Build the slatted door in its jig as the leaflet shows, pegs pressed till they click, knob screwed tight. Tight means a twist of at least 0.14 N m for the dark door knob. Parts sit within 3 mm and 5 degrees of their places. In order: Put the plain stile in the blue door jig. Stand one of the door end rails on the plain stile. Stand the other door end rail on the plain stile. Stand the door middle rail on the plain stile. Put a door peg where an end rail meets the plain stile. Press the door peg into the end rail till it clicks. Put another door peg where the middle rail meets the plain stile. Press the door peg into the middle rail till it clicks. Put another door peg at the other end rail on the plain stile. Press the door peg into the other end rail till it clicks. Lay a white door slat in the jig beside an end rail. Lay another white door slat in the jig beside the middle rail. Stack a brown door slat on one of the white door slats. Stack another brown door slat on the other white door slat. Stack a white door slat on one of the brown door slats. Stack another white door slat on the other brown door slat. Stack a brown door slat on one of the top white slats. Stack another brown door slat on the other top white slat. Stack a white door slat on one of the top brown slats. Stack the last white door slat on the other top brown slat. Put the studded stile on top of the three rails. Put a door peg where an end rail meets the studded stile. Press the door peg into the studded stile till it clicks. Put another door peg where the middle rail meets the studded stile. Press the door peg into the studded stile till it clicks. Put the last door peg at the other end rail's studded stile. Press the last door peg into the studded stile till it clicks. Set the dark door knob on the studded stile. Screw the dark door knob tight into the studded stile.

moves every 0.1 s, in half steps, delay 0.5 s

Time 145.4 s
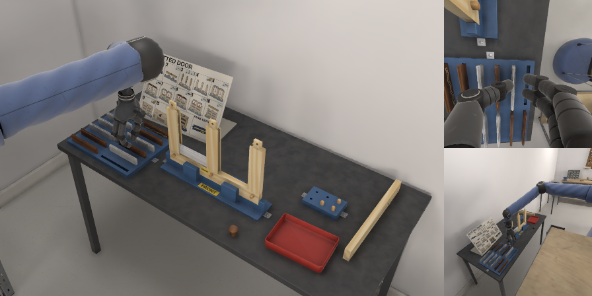C539 R406804631494599492439490421016t500480677i515519678m485519678e440669548

hold
hold
hold
hold
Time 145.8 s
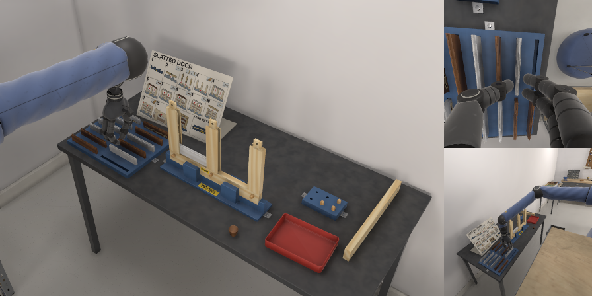C539 R397812640494600492439490422016t500480677i515519678m485519678e433674555

hold
R500498498
R502498498
hold
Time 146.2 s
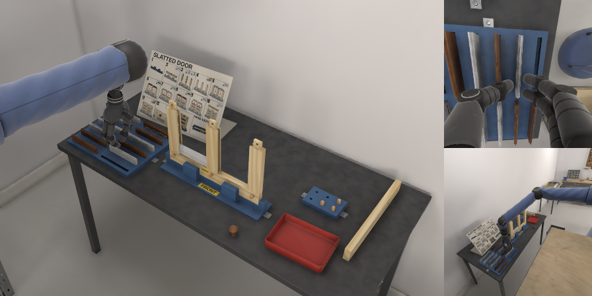C539 R397814640494600493439491422016t500480677i515519678m485519678e432675555

hold
hold
R492514498500498498500
R488530496
R488542496500498500500
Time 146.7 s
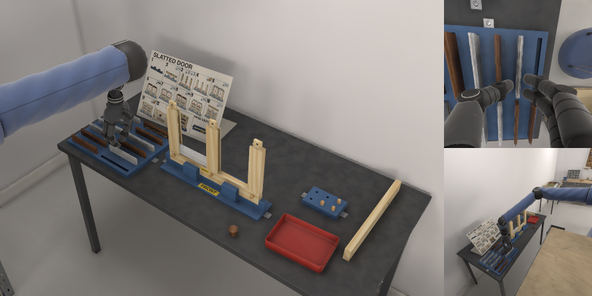C539 R397814640494600493439491422016t500480677i515519678m485519678e433675555

R494542498500498500500
R496534498
R496524498t500504500i500495500m500496500
Rt500505500i500494500m500495500
R498502498t500505500m500495500
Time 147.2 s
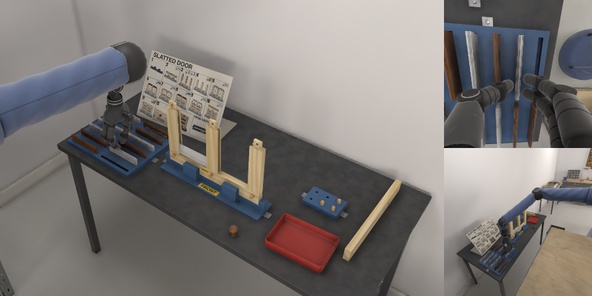C539 R396818640495600493439491421016t500480677i515519678m485519678e432677555

Rt500505500i500494500m500495500
Rt500500499i500499500m500494500
Rt500505498i500495498m500496498
R498498500t500510495i500491496m500493496
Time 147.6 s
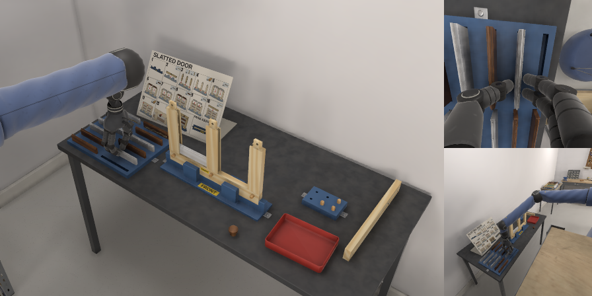C539 R396825639495600493440491421015t500481677i515518678m485518678e430683556

Rt500516493i500489495m500491495
hold
Rm500490496
Ri500489495
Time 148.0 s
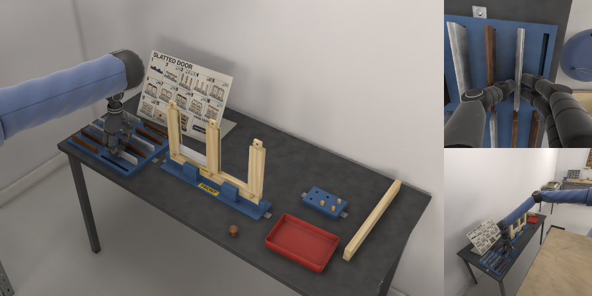C539 R396826639495600493440491421007t500484677i515514679m485513679e430683556

Rt500514494
hold
R498492500
R498470500
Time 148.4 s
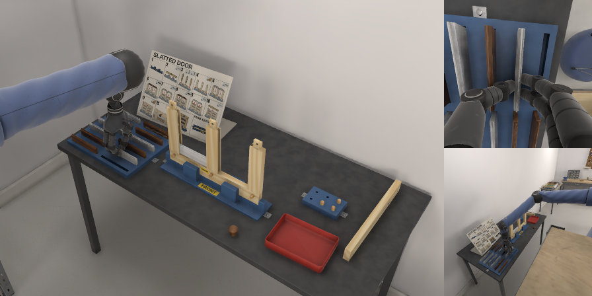C539 R396826639495600493440491421005t500485676i515512678m485513678e430683556

R498444498
R500416496
R508400490e522436490
R530394472
R552398450498498500500
R572408434
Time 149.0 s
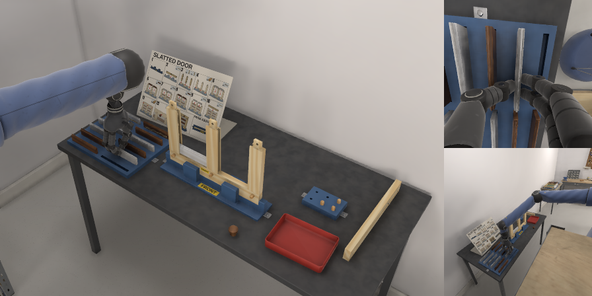C539 R396822639495600493440492421005t500485676i515512678m485513678e431679555

R580416426500498500500
R582422424500498500500
R582422424e558446418
R580420426498498500500e552442416
